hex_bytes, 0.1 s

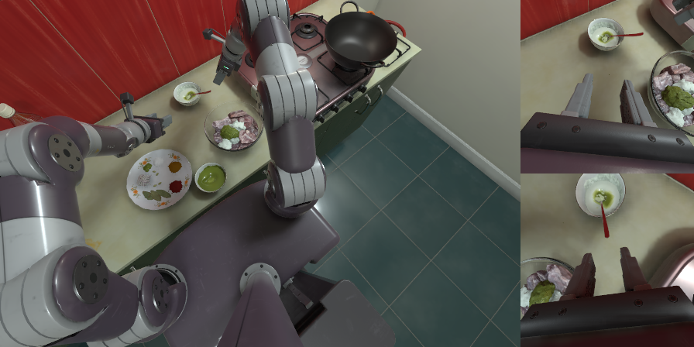R -158 635 642, -48 87 8, 15 -1 99, 38. L -333 614 436, 9 65 76, 99 0 -12, 41. Camera 795, 0 93 36, 100 0 0

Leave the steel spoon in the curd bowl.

7FE80E7E18008008008FD8008008008008008008FF
